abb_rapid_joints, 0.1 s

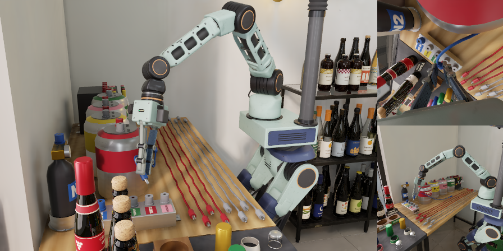R joints -42 42 -17 80 33 44 51, 576 399 147, 19 34 -92, -61 -70 -38, 16. Torso joints 325. Base. Camera 671 1325 551, -22 -93 -29, -97 23 0
MoveAbsJ [-42.3,41.5,-16.8,79.8,33.1,43.8,50.6], vmax, fine, tool0;
g_MoveTo 16.5;
Set_torso [324.9];
Set_base [0.0,0.0,0.0];

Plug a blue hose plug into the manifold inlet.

MoveAbsJ [-47.5,45.9,-21.9,71.7,23.5,45.2,51.0], vmax, fine, tool0;
g_MoveTo 8.6;
Set_base [-0.1,0.1,0.0];
